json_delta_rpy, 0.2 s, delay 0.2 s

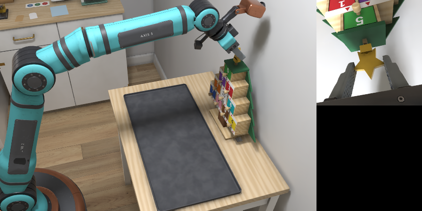R 949 98 367, 66 5 -75, -9 100 0, 48. Camera 487 -849 1050, 13 72 -68, 98 -18 -1

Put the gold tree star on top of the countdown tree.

{"arm": {"position": {"x": 0.1, "y": -0.4, "z": -4.4}, "grip": 0.38}}
